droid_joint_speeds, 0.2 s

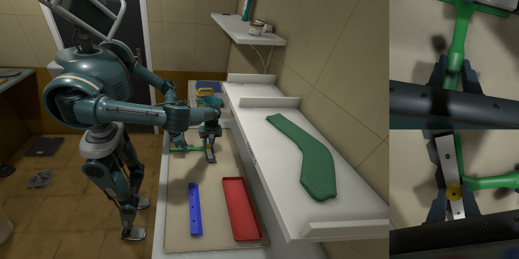R joints 88 10 -116 68 -82 65 141, 525 -47 37, 1 -1 -100, -99 -10 -1, 26. L joints 56 6 -89 98 32 -93 91, 404 -54 23, 41 2 -91, 3 -100 -1, 26. Torso joints 504. Base. Camera 368 -728 704, 9 77 -63, 100 -7 5

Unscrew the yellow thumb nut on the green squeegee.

[-0.06, 0.00, 0.10, -0.04, -0.09, 0.09, -2.08, 1.00, 0.00, 0.00, 0.00, 0.00, 0.00, 0.00, 0.00, 1.00, 0.000, 0.000, 0.000, 0.00]
